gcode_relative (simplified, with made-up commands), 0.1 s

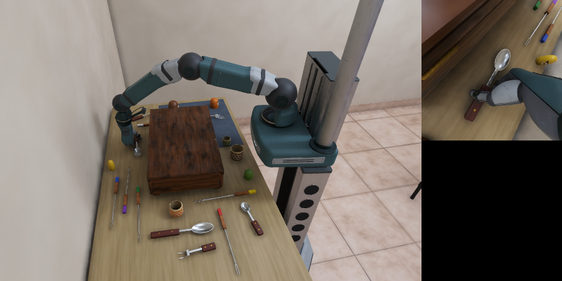R 690 -163 4, 9 -62 -78, 2 79 -62, 0, tips 54 35 120, 20 41 118, 5 40 64. Base. Camera 350 882 842, -3 -78 -63, -100 4 0

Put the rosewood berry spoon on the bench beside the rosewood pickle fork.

M100 (index) -0.6 1.0 0.2
